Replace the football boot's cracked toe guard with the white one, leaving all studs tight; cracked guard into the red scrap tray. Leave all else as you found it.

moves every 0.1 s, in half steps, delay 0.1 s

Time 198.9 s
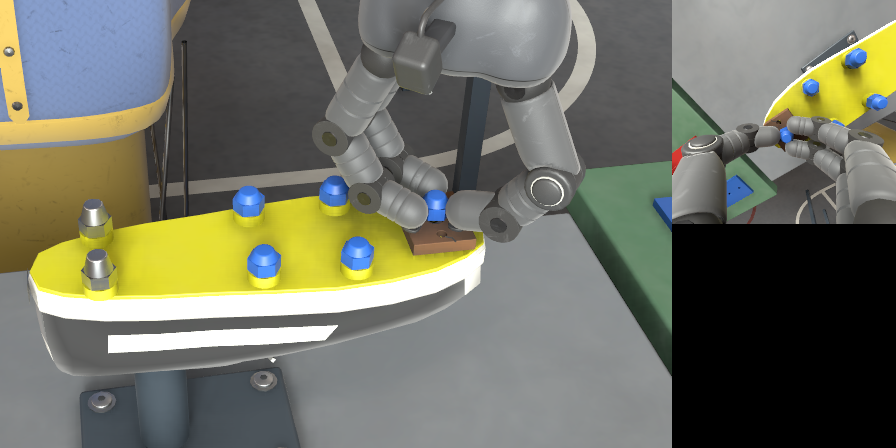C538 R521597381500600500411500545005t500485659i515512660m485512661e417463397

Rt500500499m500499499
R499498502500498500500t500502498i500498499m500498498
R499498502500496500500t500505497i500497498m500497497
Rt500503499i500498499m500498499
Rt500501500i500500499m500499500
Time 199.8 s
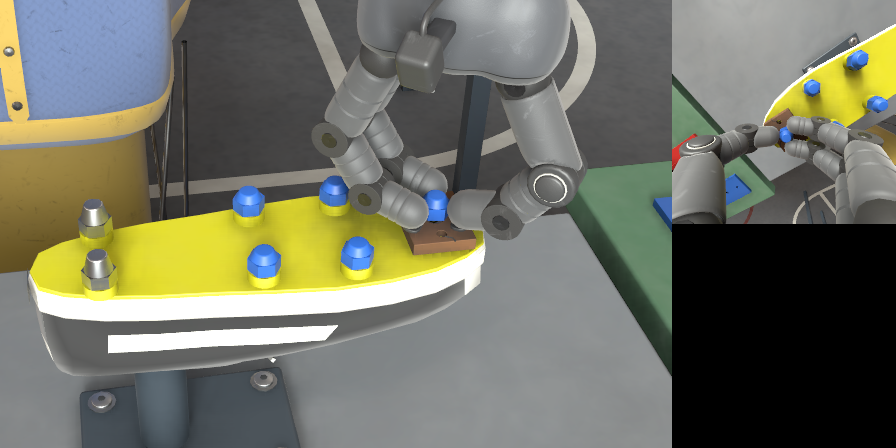C538 R521597381501600500410501543008t500482659i515513660m485513661e416463397

Rt500496500i500507500m500509500
Rt500498500m500509499
hold
Rm500501500
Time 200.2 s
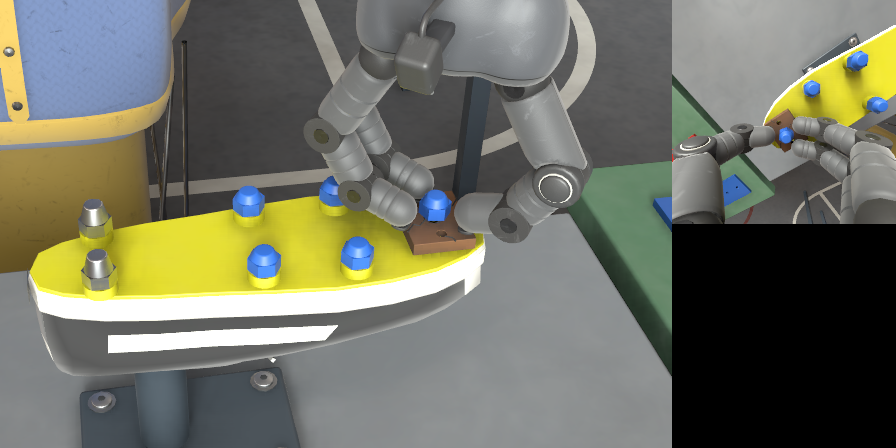C538 R520597381501600500410501543020t500478658i515520660m485522660e416463397

hold
Rm500498500
R500498503500504500500
R500498503500506500500t500505500i500496500m500496500
Ri500495500m500495500
R500496503499502502500i500495500m500495500
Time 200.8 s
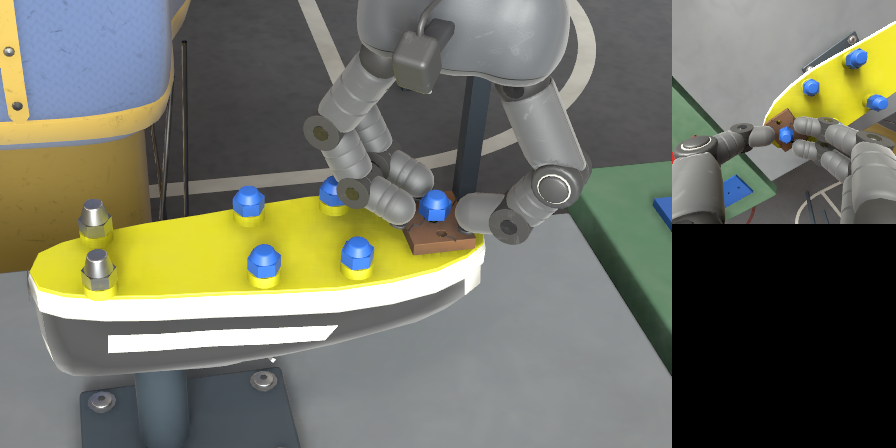C538 R521597381501600500411501545019t500479658i515520660m485521660e416463397

Rt500503500i500495500m500495500
R500498503t500503500i500495500m500495500
Rt500503500i500495500m500495500
Rt500501500i500499500m500495500
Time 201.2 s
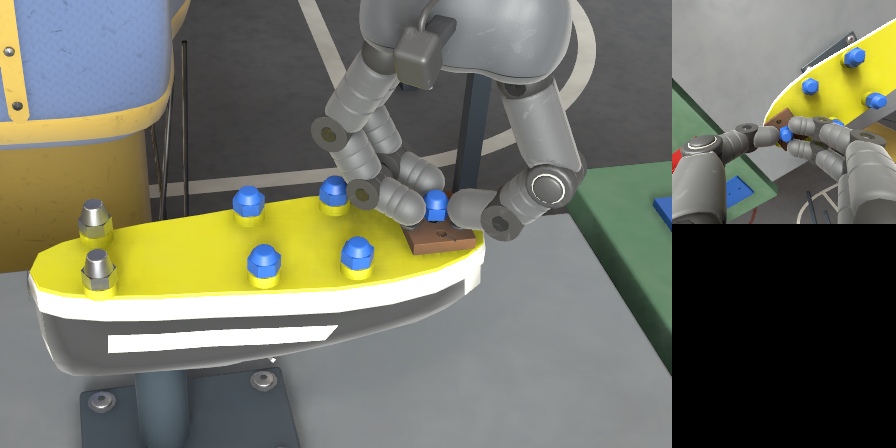C538 R521597381500600499411500546007t500484659i515513660m485514660e417463397

Rt500498500i500501500m500495500
R500498503500498500500m500495500
Rt500502499i500497499m500499499
R500498500500496500500t500504499m500499498
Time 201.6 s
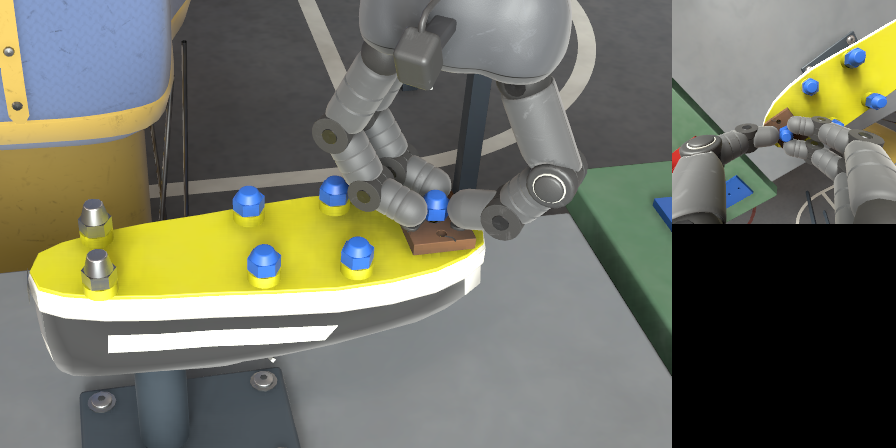C538 R521597381500600500411500545007t500483659i515513660m485510661e417463397

Rt500503499m500500498
R499498502500498500500t500500499i500500499m500502499
R499498502t500496500i500505500m500506500
Rt500494500i500508500m500509500
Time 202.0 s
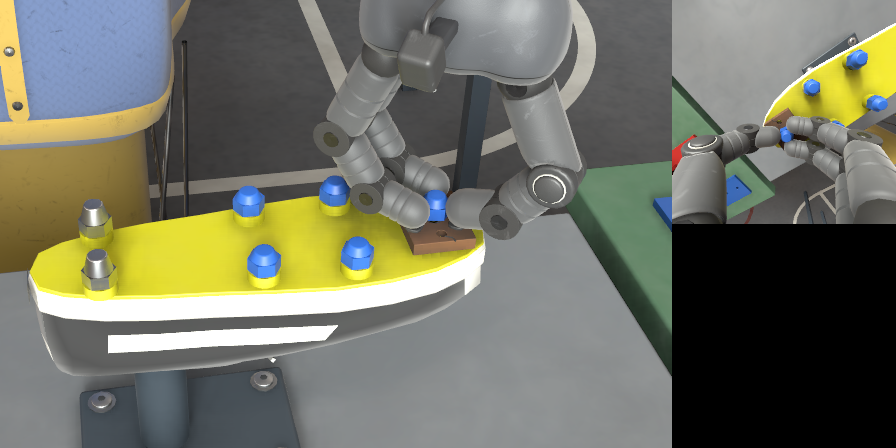C538 R521597381500600500410500543007t500483658i515513660m485513660e417463397

Rt500494500i500508500m500508500
R500498503
Rt500499500i500502500
hold
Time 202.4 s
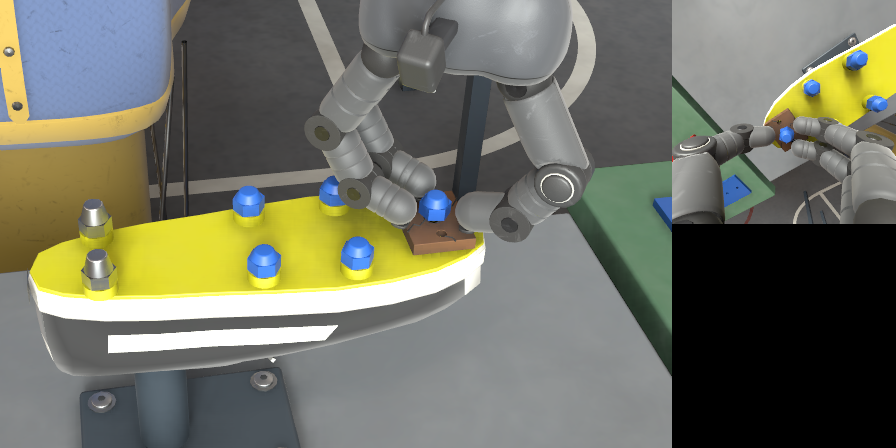C538 R521597381500600500410500543020t500478658i515520660m485520660e417463397

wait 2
R499498502500502500500
R499498502500504500500t500505500i500496500m500496500
R500498503500504500500t500506500i500495500m500495500
R500498503i500495500
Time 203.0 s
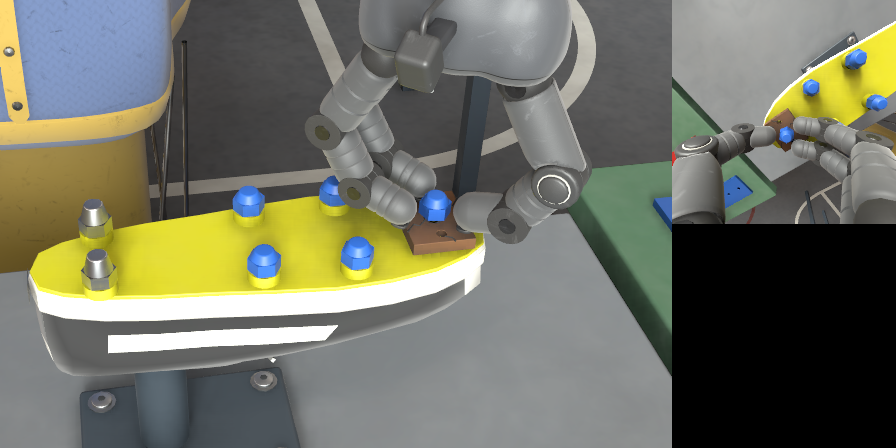C538 R521597381500600500411500545014t500482658i515518660m485518660e417463397

Rt500503500i500495500m500495500
Rt500503500i500495500m500495500
Ri500495500m500495500
Rt500498500i500499500m500495500
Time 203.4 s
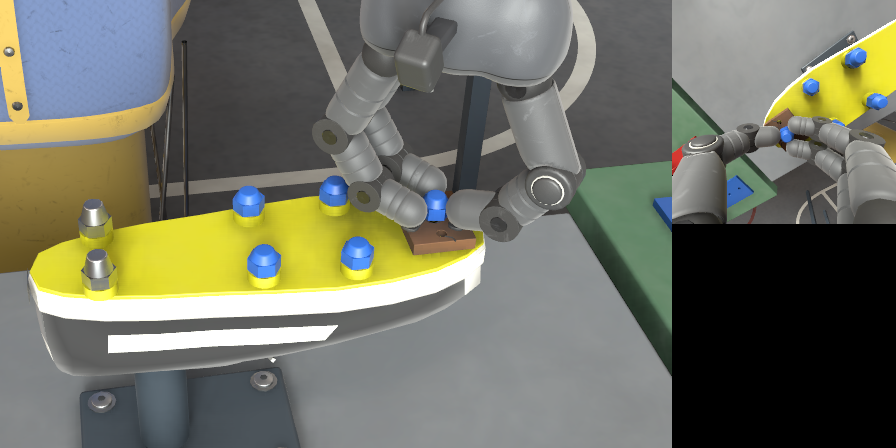C538 R521597381500600500411500545006t500485659i515513660m485513660e417463397

Ri500501500m500495500
Rm500495500
R499498502500498500500t500503499i500498499m500499499
R500498500500496500500t500505498i500496498m500499498
R502498501500496500500t500505498i500495498m500498497
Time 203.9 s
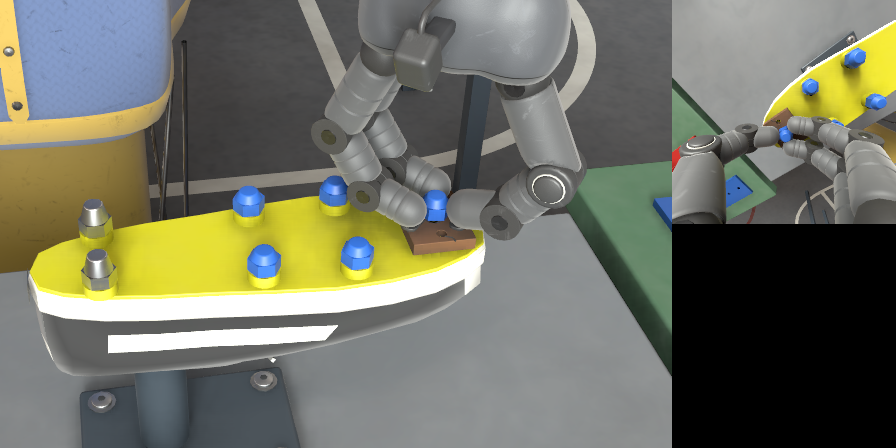C538 R520597381500600500410500545005t500484658i515513660m485510661e417463397

Rt500502499i500499499m500501499
R499498502t500496500i500505500m500506500
Rt500493500i500508500m500509500
Ri500508500m500509500
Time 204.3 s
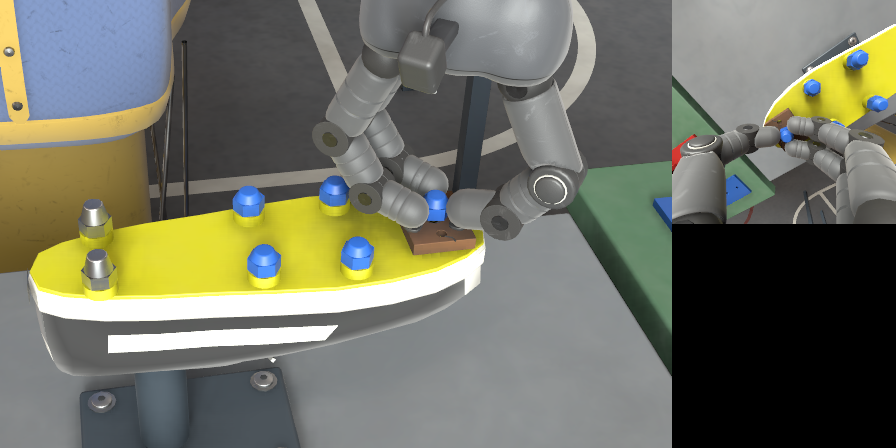C538 R521597381500600500410500543008t500483658i515514660m485514660e417463397

hold
hold
hold
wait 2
R500498503500502500500m500499500
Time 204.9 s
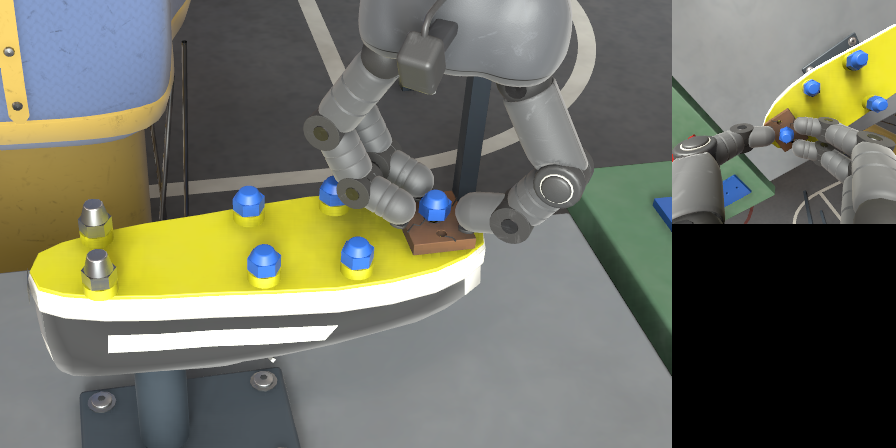C538 R521597381500600500410500543021t500478658i515521660m485521660e417463397

R500498503500504500500t500505500i500496500m500496500
Rm500495500
R499498502500502500500i500496500m500495500
Rt500503500i500496500m500495500
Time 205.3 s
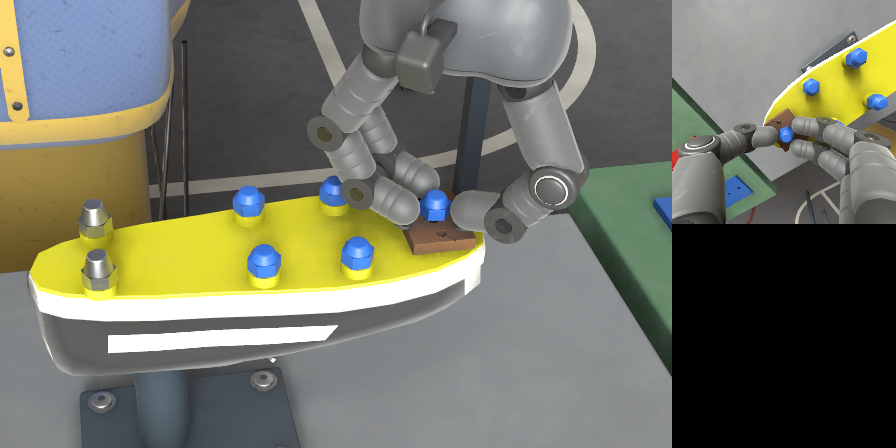C538 R521597381500600500411500545013t500482658i515518660m485517660e417464397

Ri500496500m500495500
Rt500503500i500496500m500495500
Rt500498500i500496500m500495500
Ri500496500m500495500
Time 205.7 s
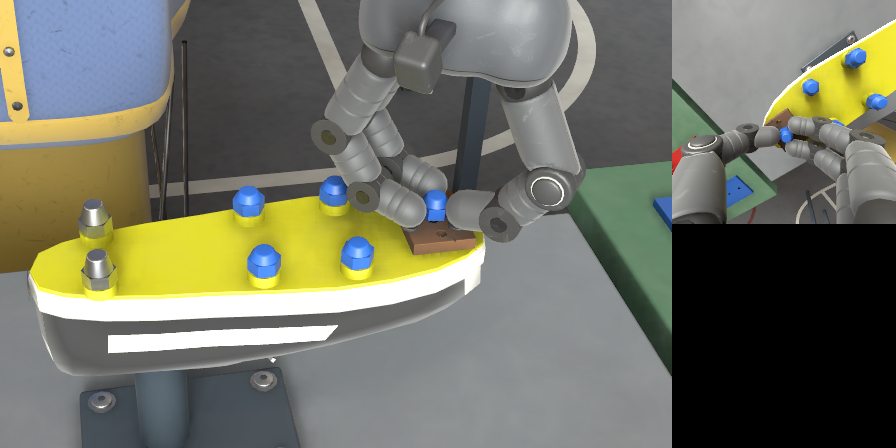C538 R521597381500600500411500545006t500484658i515513660m485512660e417464397

Rt500499500i500501500m500498500
R502498501498498499500t500503500i500500499m500499499
R502498501500496500500t500505499i500498499m500498498
R502498501500496500500t500505498i500497499
Rt500501498i500500499m500500498
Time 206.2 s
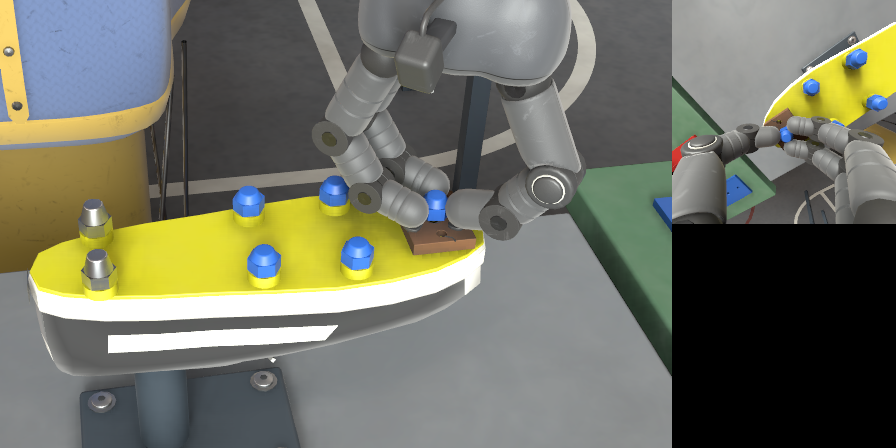C538 R521597381500600500410500544004t500485658i515512660m485511660e417463397

Rt500496500i500505500m500505499
Rt500493501i500508501m500509500
Ri500508501m500509501
hold
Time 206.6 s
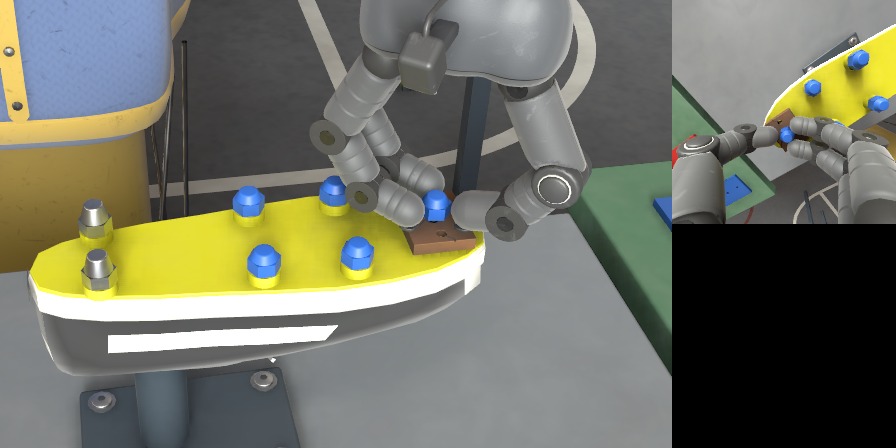C538 R521597381500600500410500543017t500479658i515519660m485519660e417463397

Ri500502500m500502500
hold
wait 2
R498498503500502500500
R496498502500504500500t500505500i500496500m500496500
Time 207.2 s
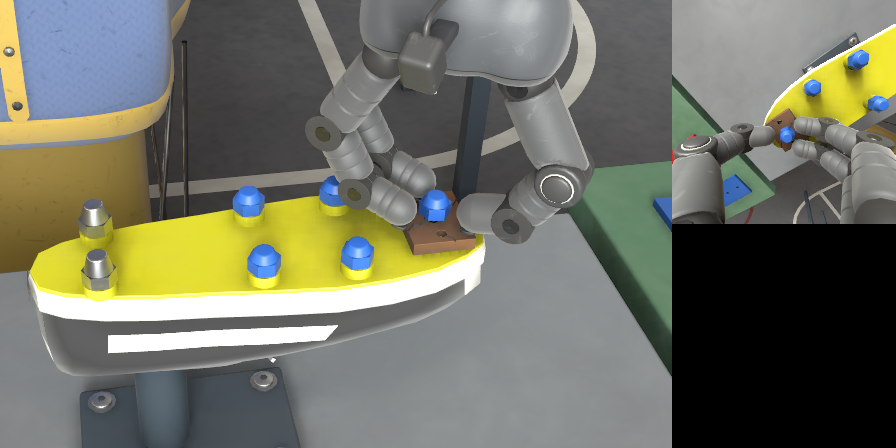C538 R521597381500600500410500544020t500478659i515521660m485521660e417463397

R499498502500504500500t500506500i500495500m500495500
R499496502i500495500m500495500
Rt500504500i500495500m500495500
Rt500498500i500495500m500495500
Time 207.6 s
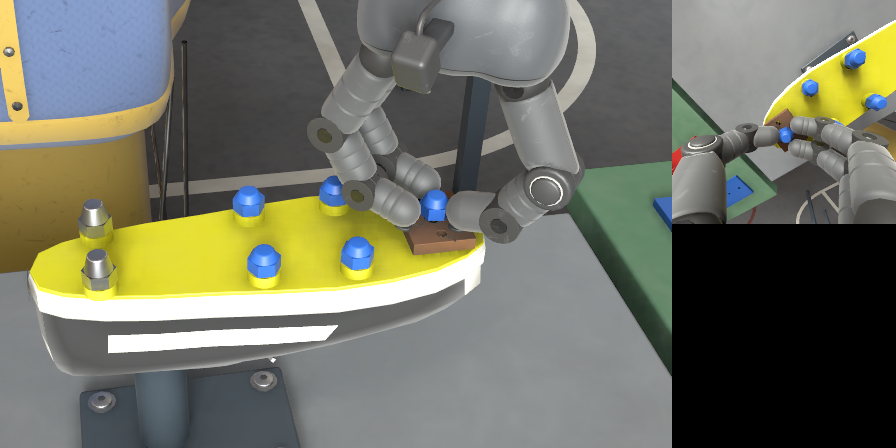C538 R520597381500600500411500545010t500483659i515516660m485516660e416464396

Ri500495500m500495500
Ri500495500m500495500
Ri500495500m500495500
Rt500502499i500499499m500499499
R502498501500498500500t500504498i500499498m500498498
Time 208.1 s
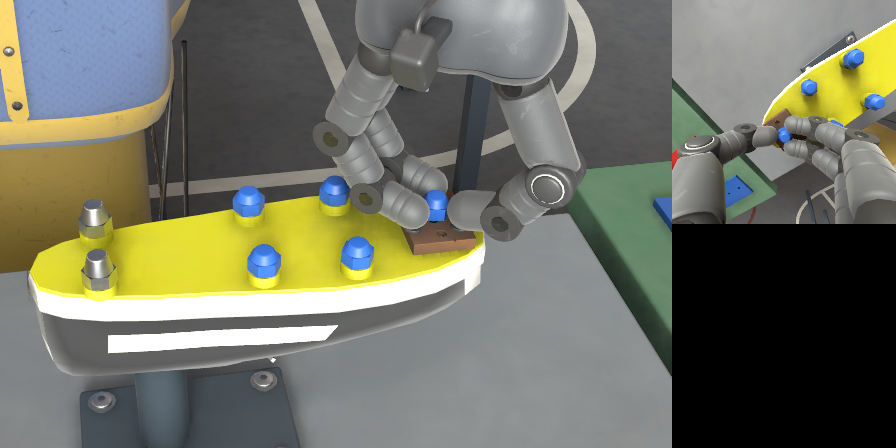C538 R520597381500600500411500545006t500481659i515509661m485511661e416463396

R502500501500496500500t500505498i500498498m500497498
Rt500503499i500498499m500498499
R500498503500498500500t500499500i500499500m500499500
Rt500497501i500501501m500501501
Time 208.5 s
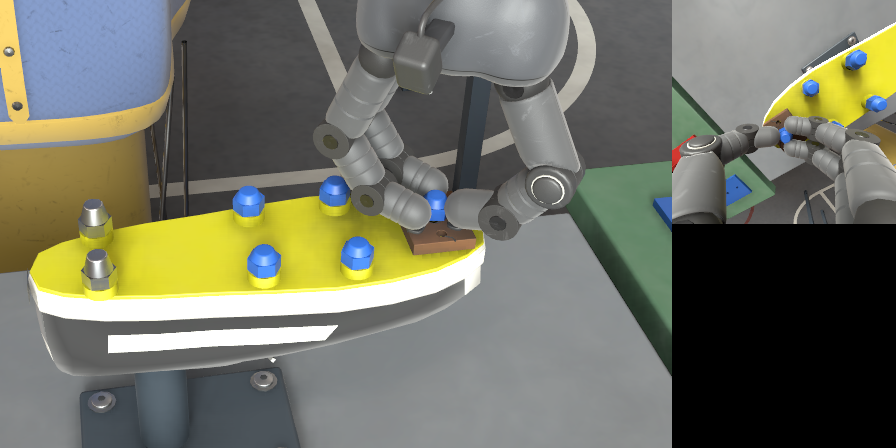C538 R520597381500600500410500544005t500483658i515510660m485511660e416463397

Rt500496500i500502500m500502500
Rt500495500i500504500m500504500
Rt500495500i500505500m500505500
Ri500511500m500510500
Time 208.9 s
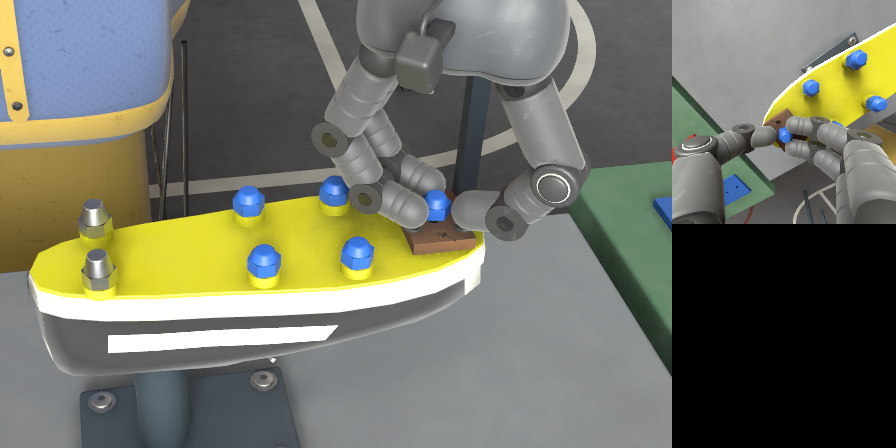C538 R520597381500600500410500543014t500478658i515513660m485514660e416463397

Rt500499500i500508500m500507500
Rt500501500i500505500
Rm500501499
hold
Rm500499500
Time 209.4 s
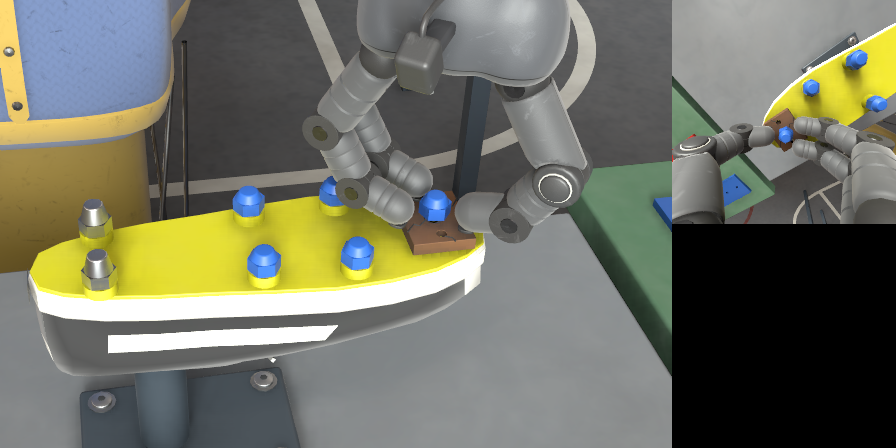C538 R520597381500600500410500543021t500478658i515521660m485521660e416463397

R500498500500502500500
R500496500500504500500t500504500i500496500m500496500
Rt500505500i500495500m500495500
R500498503i500495500m500495500
Rt500503500i500495500m500495500
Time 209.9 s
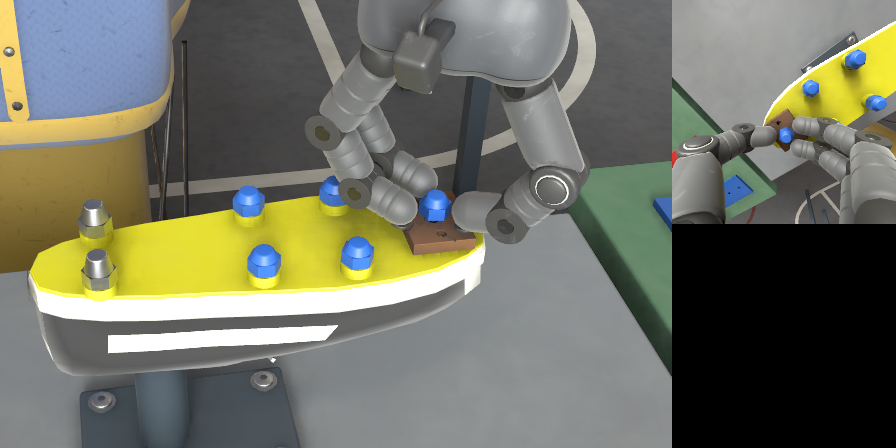C538 R520597380500600500411500545013t500482658i515517660m485517660e416464396

Rt500503500i500495500m500495500
Rt500503500i500495500m500495500
Rt500504500i500495500m500495500
Rt500498500i500498500m500494500
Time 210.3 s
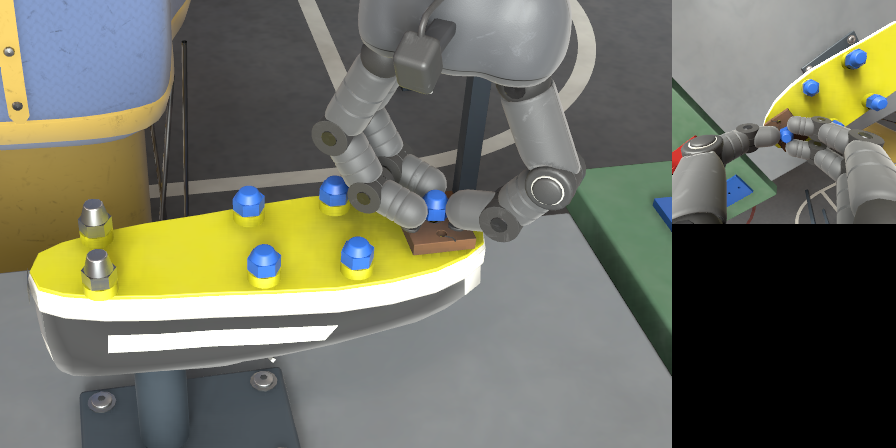C538 R521597381500600500411500545006t500484659i515512660m485513660e416464396

Rt500500499m500499499
Rt500502498i500498498m500498498
R500498500500498500500t500505498i500497498m500498498
R499498502500496500500t500503499i500498499
Rt500501500i500499500m500499500
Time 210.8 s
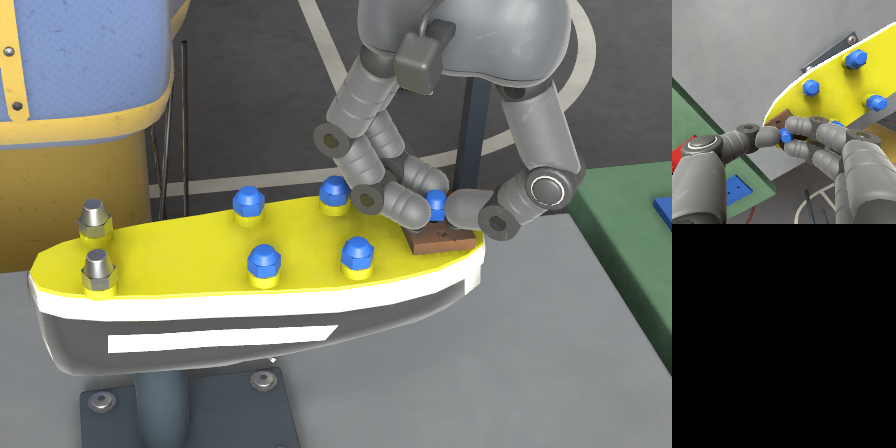C538 R521597381500600501410500544004t500485658i515511660m485511660e416464396

Rt500498500i500501500m500501500
Rt500496500i500503500m500502500
Rt500495500i500504500m500504500
Rt500495500i500505500m500505500
Rt500496500i500508500m500510500
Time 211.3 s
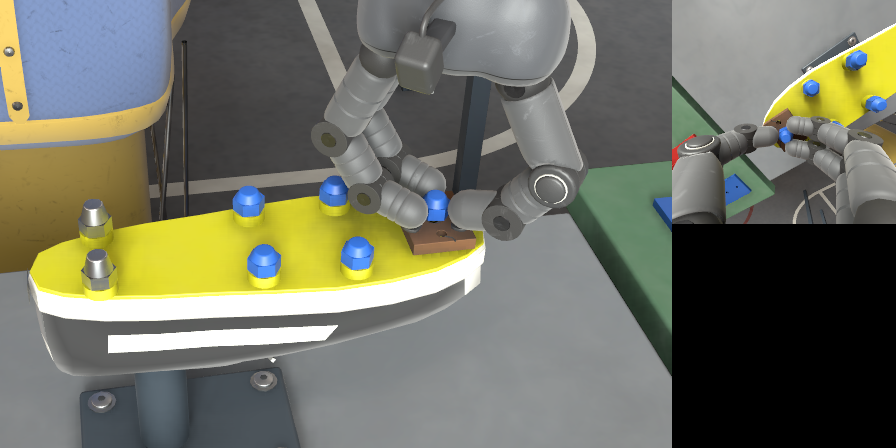C538 R520597381500600500410500543010t500481658i515513660m485513661e416463396

Rt500498500m500507500
Rm500504499
hold
Rm500499500
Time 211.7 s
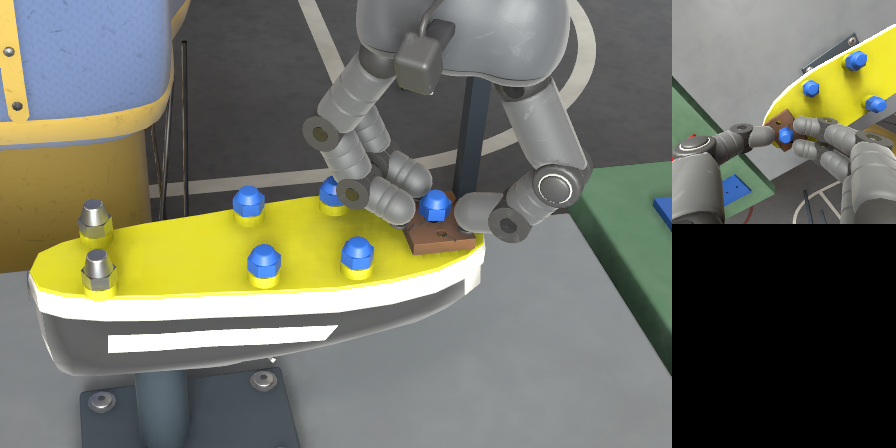C538 R520597381500600500410500543021t500477658i515521660m485521660e416463396

R502498501
R502498501499502502500
R502498504499504502500t500505500i500496500m500496500
R502498504498504499500i500495500m500495500
Rt500505500i500495500m500495500
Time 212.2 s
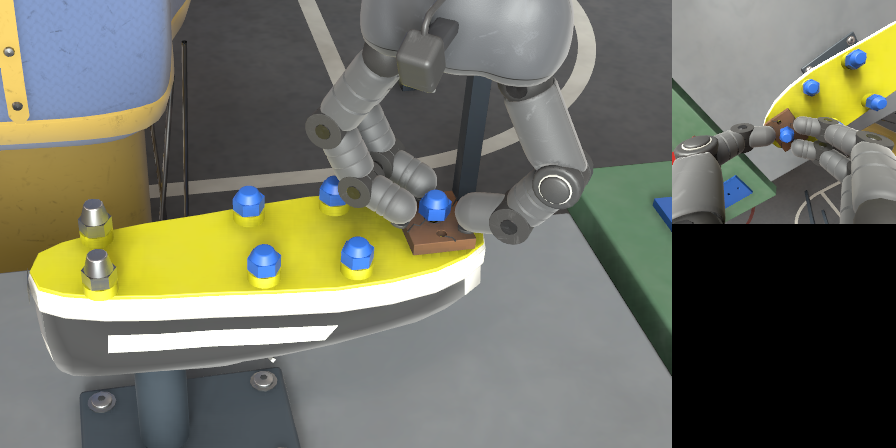C538 R521597381500600500411500545017t500480658i515519660m485519660e417464397

Rt500503500i500495500m500495500
Rt500503500i500495500m500495500
Rt500503500i500495500m500495500
Rt500504500i500495500m500495500
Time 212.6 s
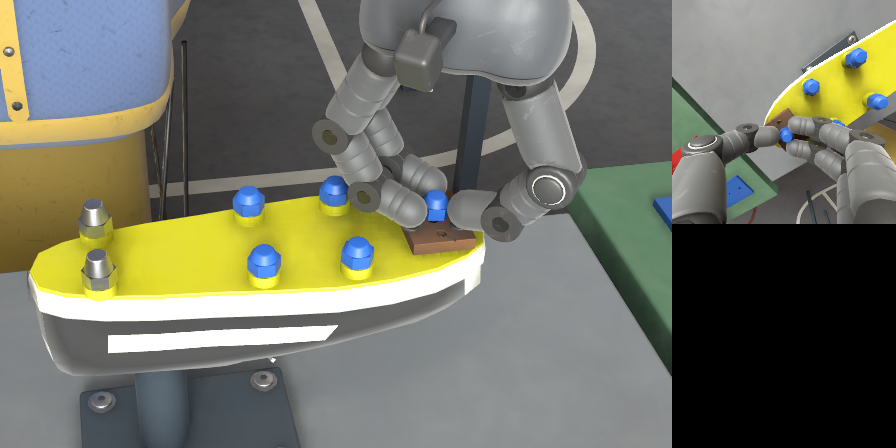C538 R521597381500600500411500545005t500485659i515512661m485512661e417464397

Rt500499500i500500499m500494500
Rt500500499i500499499m500499499
R499500502500498500500t500502498i500497498m500498498
R500500500500496500500t500505497i500496498m500497497
R502498501500496500500t500503499i500497499m500498499
Rt500501500i500499500m500499500
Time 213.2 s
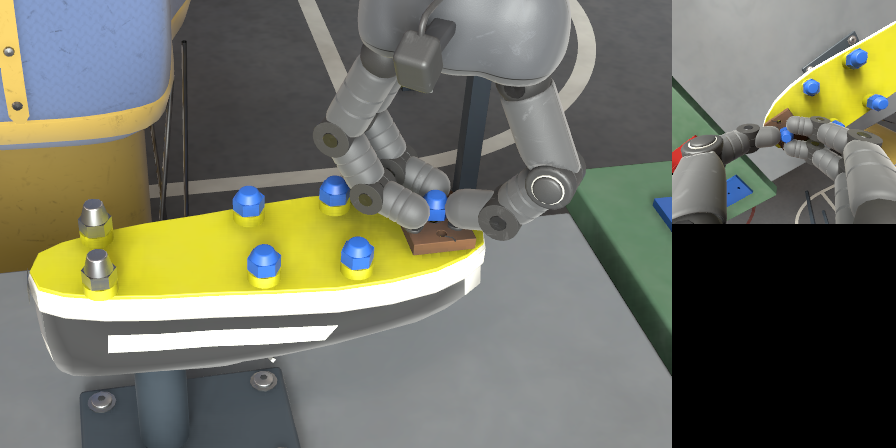C538 R521597381500600500410500544004t500485658i515512660m485511660e417464397

Rt500498501i500502501m500501501
Rt500496500i500503500m500502500
Rt500495500i500504500m500504500
Rt500495500i500505500m500505500
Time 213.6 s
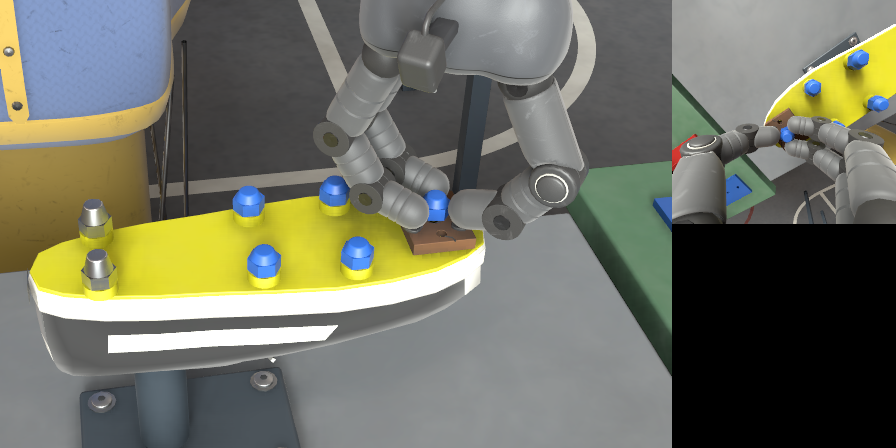C538 R521597381500600500410500543008t500483658i515514660m485512661e417463397

Rt500496500i500508499m500510499
Ri500506499
Ri500503500m500505499
Rm500501500
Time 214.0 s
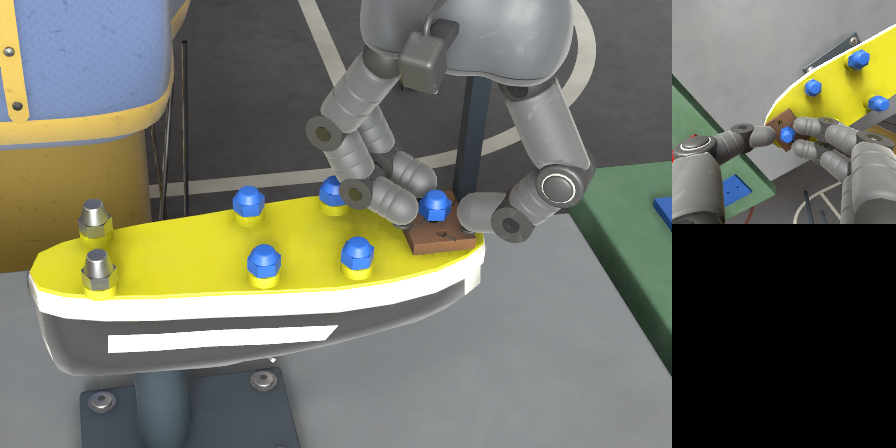C538 R521597381500600500410500543021t500478658i515521660m485522660e417464397

Rm500499500
hold
R498498503500502500500
R496498502500504500500t500504500i500496500m500496500
R496498502500504500500t500505500i500495500m500495500
Ri500495500
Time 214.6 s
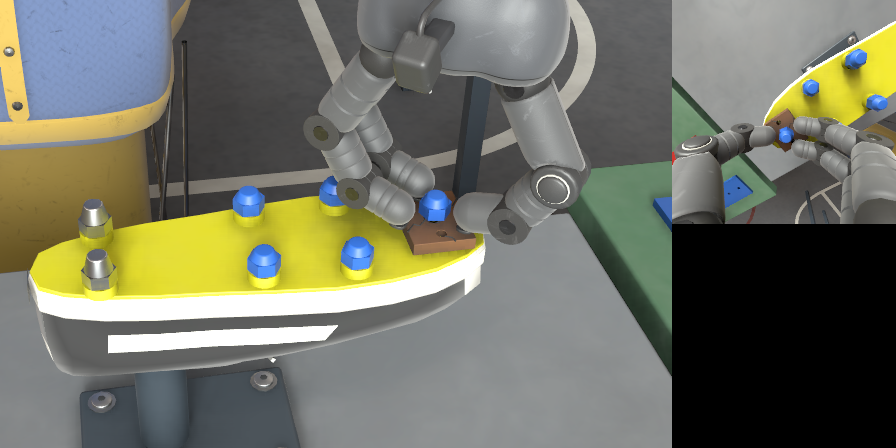C538 R520597381500600500411500545017t500480658i515519660m485519660e416464396

Rt500503500i500495500m500495500
Rt500503500i500495500m500495500
Rt500498500i500495500m500495500
R500498503i500495500m500495500
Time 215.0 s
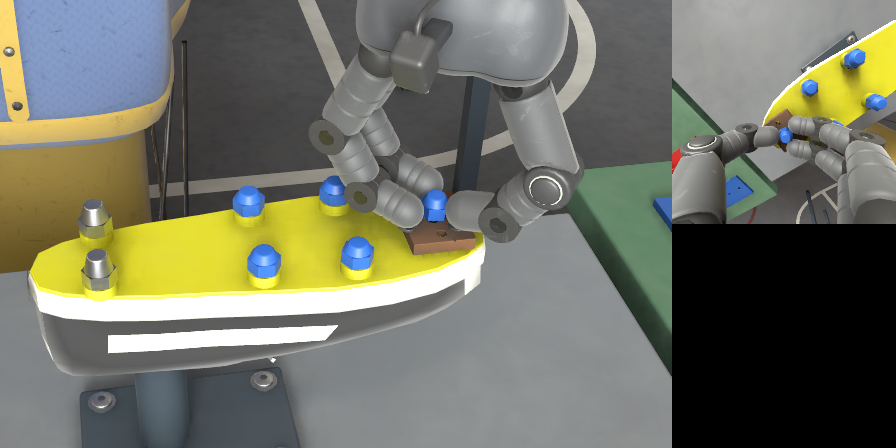C538 R520597381500600500411500545008t500483659i515513660m485513660e416464396

Ri500495500m500495500
Ri500498500m500495500
R502498501500498500500t500502499i500499499m500499499
R502498501500496500500t500504498i500498498m500499498
R502498501500496500500t500505499m500498498
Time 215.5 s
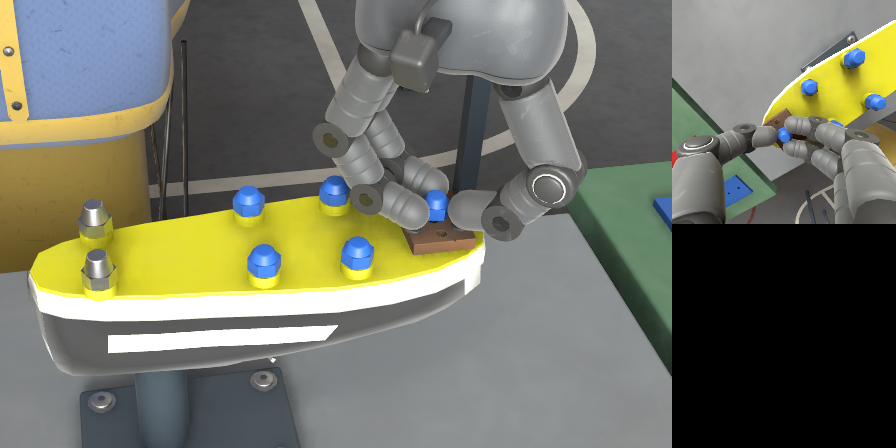C538 R520597381500600500410500545006t500482658i515510660m485510660e416464396

Rt500501500i500500499m500501499
Rt500497501i500506500m500506500
Rt500495501i500510500m500509500
Rt500495501i500510500m500509500
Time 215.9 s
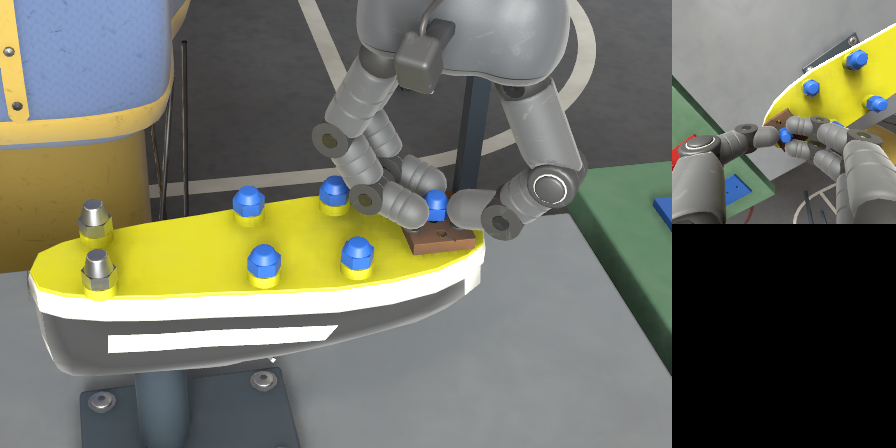C538 R521597381500600500410500543009t500482658i515513660m485514660e416464396

Ri500506500
Rm500502500
hold
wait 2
R499498502500502500500
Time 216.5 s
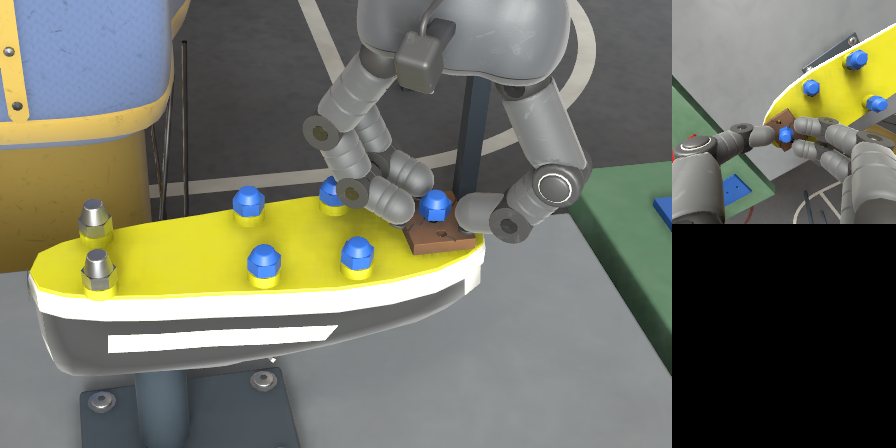C538 R520597381500600500410500543021t500478659i515521660m485521660e416463396

R499498502500504500500t500506500i500496500m500496500
R502498501500504500500i500495500m500495500
R502498501t500506500i500495500
Rt500504500i500495500m500495500
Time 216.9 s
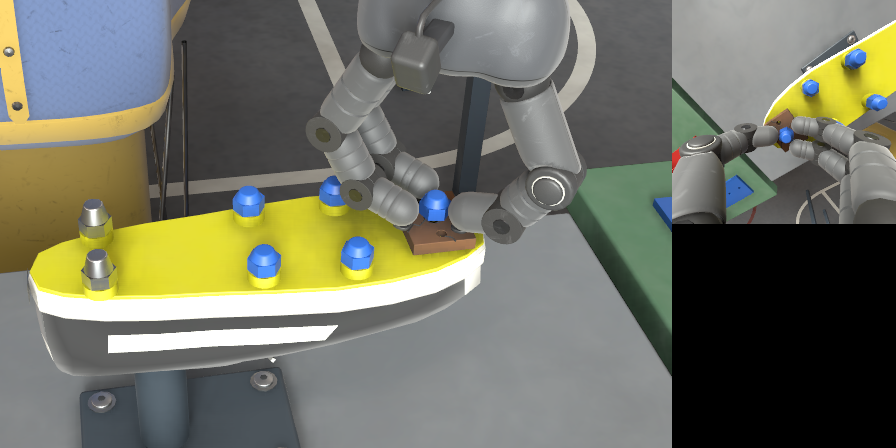C538 R521597380500600500411500545012t500483659i515517660m485517660e416464396

Rt500503500i500495500m500495500
Rt500498499i500495500m500495500
Ri500495500m500495500
Ri500499500m500495500
Rt500499500i500501500m500494500
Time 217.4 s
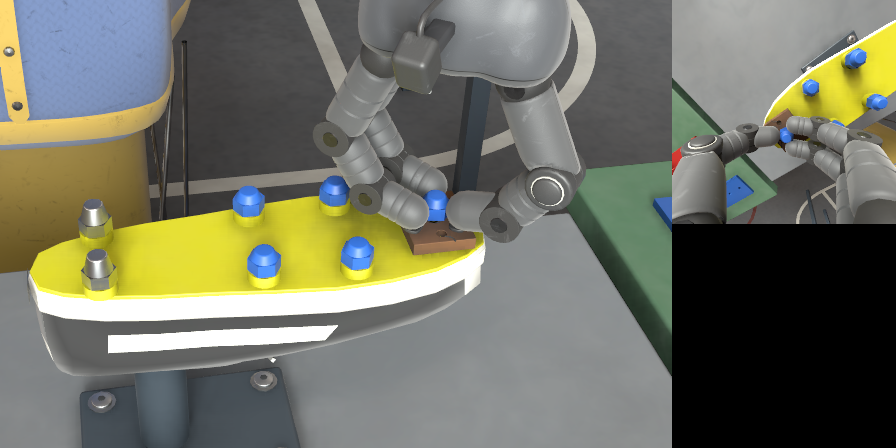C538 R521597381500600500411500545007t500483659i515511660m485512660e416464396

R500498503500498500500t500502500i500499499m500499499
R502498501500496500500t500504499i500497499m500498498
R500498500499496502500t500505498i500496498m500498497
Rt500501499i500500499m500500498
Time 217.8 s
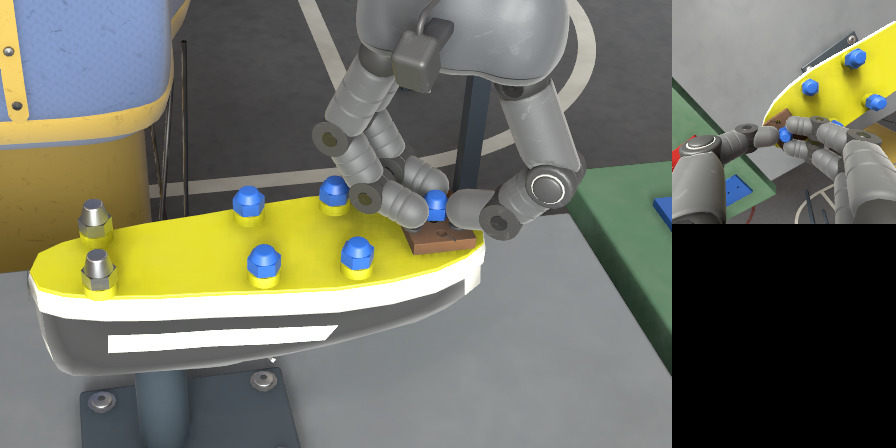C538 R521597381500600500410500544005t500484658i515511660m485511661e417464397

Rt500497500i500506500m500506499
Rt500494500i500510500m500509500
R499498502t500494501i500509501m500509501
hold
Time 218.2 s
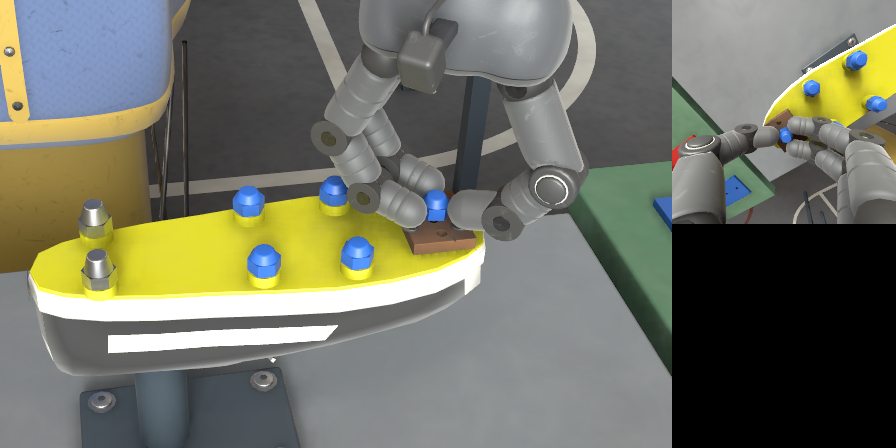C538 R520597380500600500410500543012t500482658i515515660m485516660e417463397

Ri500502500m500502500
hold
R500498503
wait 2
R500498503500502500500
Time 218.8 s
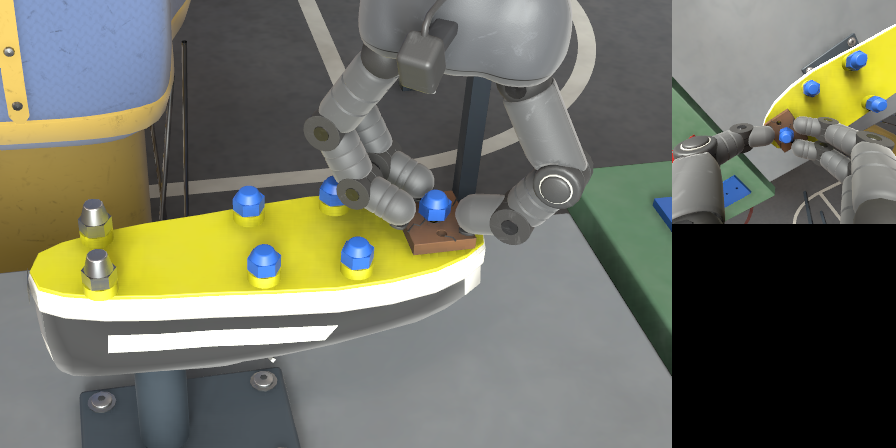C538 R520597381500600500410500543021t500477659i515520660m485521660e417464397

R500498503500504500500t500506500i500496500m500496500
Ri500495500m500495500
Rt500506500i500495500m500495500
Rt500504500i500495500m500495500
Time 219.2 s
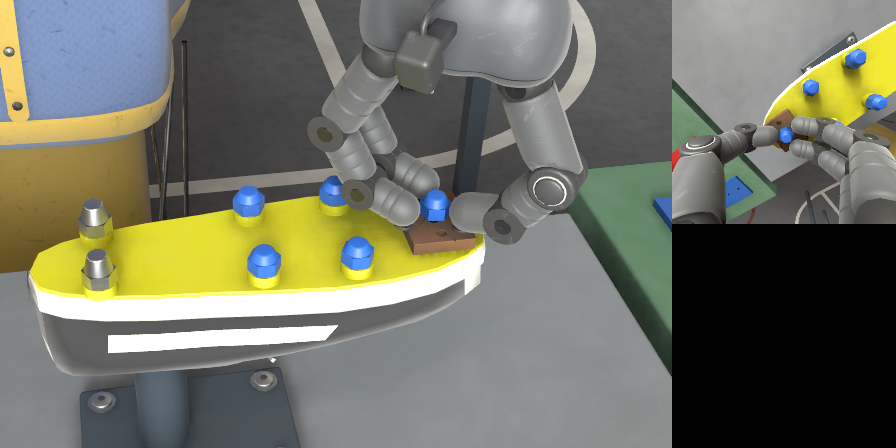C538 R521597381500600500411500545011t500483659i515516660m485516660e417464397

Rt500503500i500495500m500495500
R500498503t500498500i500495500m500495500
Ri500495500m500495500
Ri500500499m500494500
Rt500502499i500499499m500499499
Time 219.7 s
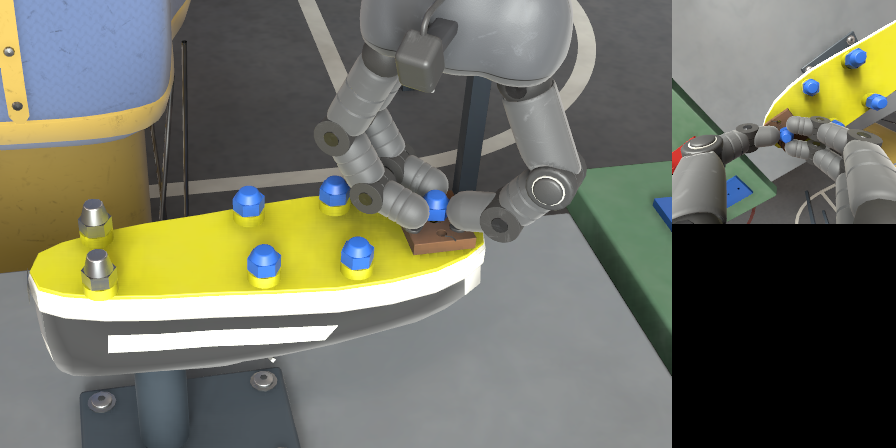C538 R521597381500600500411500545006t500483659i515512661m485512661e417464397

R502498501500498500500t500504498i500498498m500499498
Rt500506497i500496498m500498497
R500498503500498500500t500503499i500497499m500498499
Rt500499500i500499500m500499500
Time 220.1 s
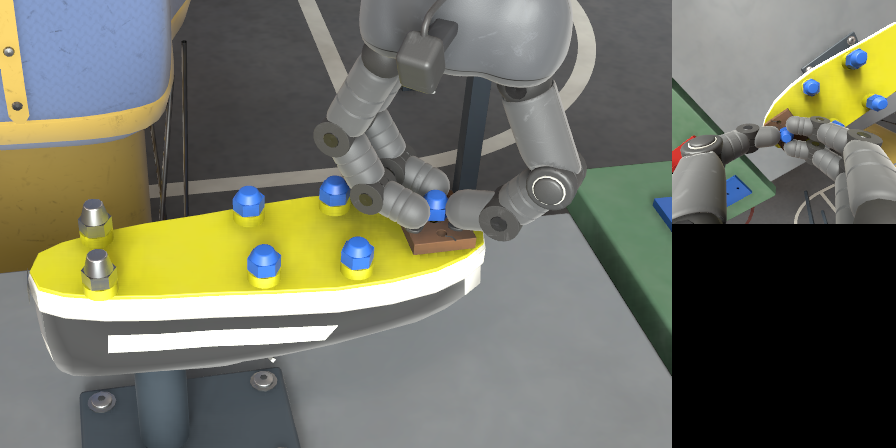C538 R521597381500600500410500544004t500485658i515511660m485511660e417464397

R500496503500498500500t500497501i500501501m500501501
Rt500496500i500503500m500502500
Rt500496500i500504500m500504500
Rt500495500i500505500m500505500
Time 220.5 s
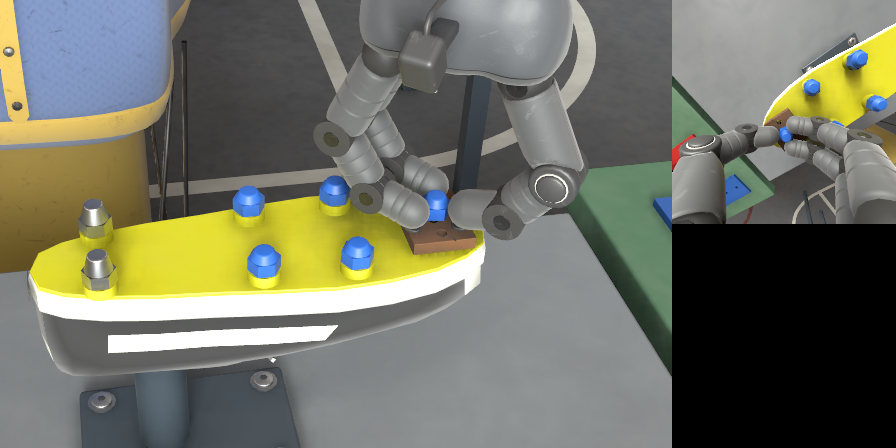C538 R521597381500600500410500543009t500482659i515513660m485512661e417464397

Ri500508500m500509500
R499498502t500498500m500506500
Ri500503500
hold
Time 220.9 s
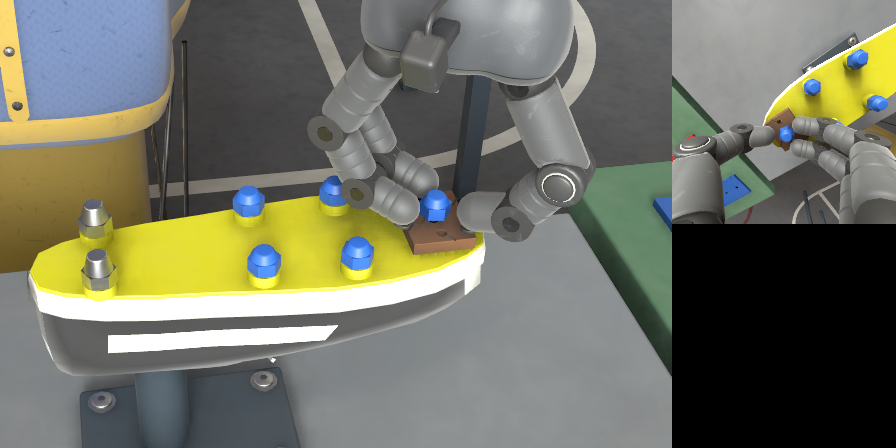C538 R521597381500600500410500543020t500478659i515521660m485520661e417464397

hold
R499498502498502499500
R499498502498506499500t500506500i500496500m500495500
R499498502i500495500
Rt500506500i500495500m500494500
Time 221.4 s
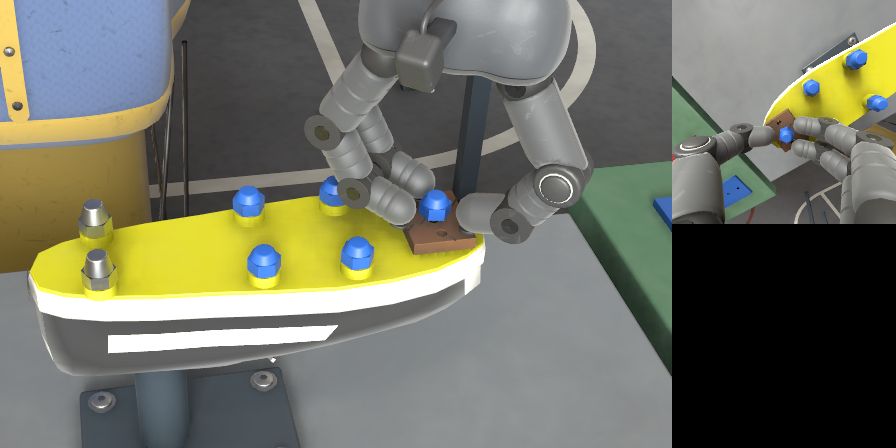C538 R521597381500600499411500545016t500480659i515519660m485518661e417464396

Rt500504500i500495500m500494500
Rt500503500i500495500m500494500
Rt500498500i500495500m500494499
R499498502i500495500m500494499
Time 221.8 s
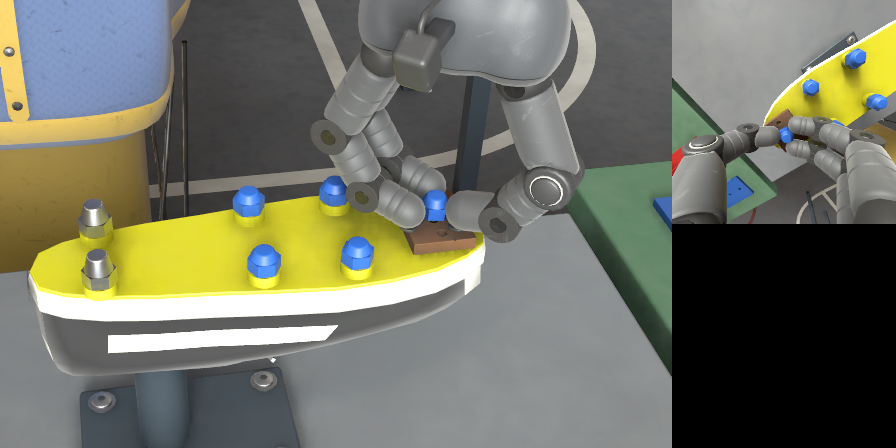C538 R521597381500600500411500545007t500484659i515513660m485513661e417464396

Rt500500499i500499500m500498499
Rt500503499i500499499m500498499
R502498501500498500500t500505498i500498498m500497498
R502498501500496500500t500505498i500497498m500495497
